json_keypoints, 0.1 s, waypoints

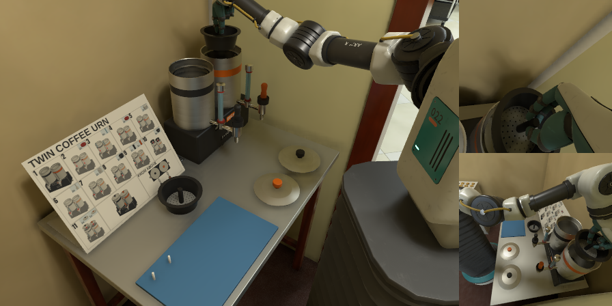R 379 -790 406, 0 1 -100, 21 -98 -1, 8, tips 14 33 124, 24 55 125, 6 57 126, -10 43 56, -22 42 51. Base. Camera 406 390 833, -4 -77 -64, -100 5 1
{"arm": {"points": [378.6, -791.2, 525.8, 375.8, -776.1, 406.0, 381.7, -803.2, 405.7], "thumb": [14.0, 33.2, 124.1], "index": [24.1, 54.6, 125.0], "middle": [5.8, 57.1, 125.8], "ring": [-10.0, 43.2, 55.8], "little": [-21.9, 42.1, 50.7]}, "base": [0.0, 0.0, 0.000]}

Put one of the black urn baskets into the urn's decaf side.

{"arm": {"points": [377.7, -795.4, 520.0, 375.2, -785.3, 400.0, 379.6, -804.8, 399.9], "thumb": [15.0, 43.0, 121.2], "index": [22.7, 49.3, 122.9], "middle": [5.5, 52.1, 123.9], "ring": [-10.1, 43.5, 55.7], "little": [-21.6, 42.1, 50.6]}, "base": [-0.3, 0.6, 0.000]}
